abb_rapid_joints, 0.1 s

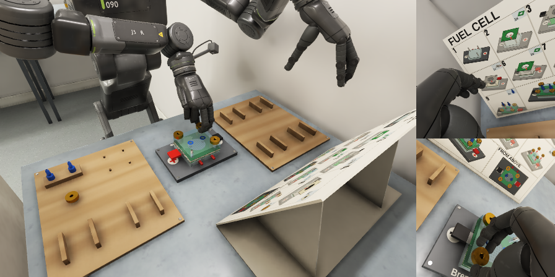R joints 82 11 -103 101 41 -84 103, 448 36 61, 0 1 -100, 100 -8 0, 24, tips 16 27 125, 24 66 125, 6 65 126, -10 43 56, -22 42 51. L joints 66 23 -37 81 25 -100 44, 618 225 235, 0 -1 -100, -94 -33 0, 96, tips 15 12 123, 21 -106 124, 4 -106 125, -13 -107 122, -28 -105 102. Torso joints 357. Base. Camera 889 -249 446, -63 45 -64, 56 83 3
T_ROB_R: MoveAbsJ [81.9,11.3,-103.1,101.4,41.5,-83.7,103.4], vmax, fine, tool0;
T_ROB_R: g_MoveTo 23.6;
T_ROB_R: Set_thumb [16.0,26.8,125.2];
T_ROB_R: Set_index [24.3,66.2,125.3];
T_ROB_R: Set_middle [5.9,64.5,125.7];
T_ROB_R: Set_ring [-10.5,43.2,55.6];
T_ROB_R: Set_little [-22.1,41.8,50.7];
T_ROB_L: MoveAbsJ [66.2,23.4,-37.0,81.5,25.3,-100.0,44.0], vmax, fine, tool0;
T_ROB_L: g_MoveTo 96.0;
T_ROB_L: Set_thumb [15.1,12.0,123.1];
T_ROB_L: Set_index [21.4,-106.0,124.1];
T_ROB_L: Set_middle [3.9,-106.1,124.9];
T_ROB_L: Set_ring [-13.1,-107.1,121.6];
T_ROB_L: Set_little [-28.0,-104.5,102.1];
Set_torso [356.6];
Set_base [0.0,0.0,0.0];

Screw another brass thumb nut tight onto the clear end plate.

T_ROB_R: MoveAbsJ [85.0,19.3,-106.5,104.8,42.2,-60.2,77.7], vmax, fine, tool0;
T_ROB_R: g_MoveTo 29.2;
T_ROB_R: Set_thumb [15.4,24.0,124.7];
T_ROB_R: Set_index [24.5,67.8,125.3];
T_ROB_R: Set_middle [5.8,68.4,125.7];
T_ROB_R: Set_ring [-10.5,41.2,59.6];
T_ROB_R: Set_little [-22.1,40.3,54.2];
T_ROB_L: MoveAbsJ [66.0,23.4,-37.0,81.5,25.3,-99.9,44.0], vmax, fine, tool0;
T_ROB_L: Set_thumb [15.2,11.7,123.2];
T_ROB_L: Set_index [21.3,-106.0,124.3];
T_ROB_L: Set_ring [-13.0,-106.2,121.5];
T_ROB_L: Set_little [-28.2,-104.9,102.1];
Set_torso [357.4];
